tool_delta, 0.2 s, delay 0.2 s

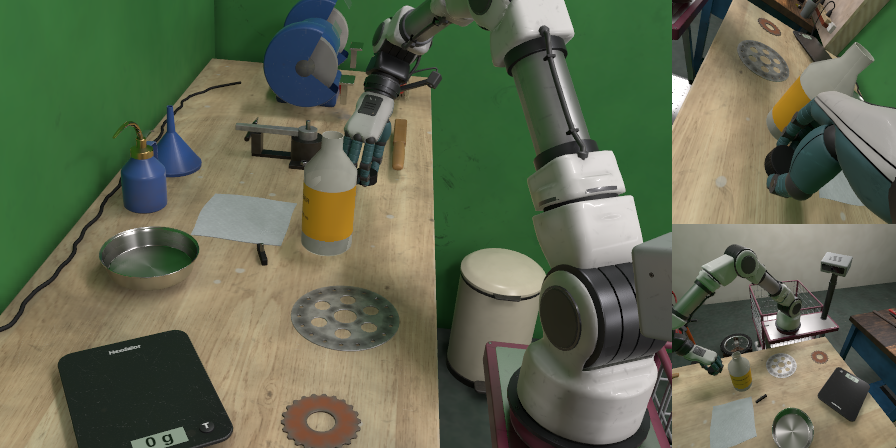R 91 579 1223, 0 100 0, -46 0 -89, 33, tips 15 23 124, 21 70 125, 3 72 125, -12 65 122. Camera 666, 3 49 87, 100 -6 0

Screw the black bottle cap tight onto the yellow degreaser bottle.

R497523404500500479485t501517496i499488497m500494498r500500500
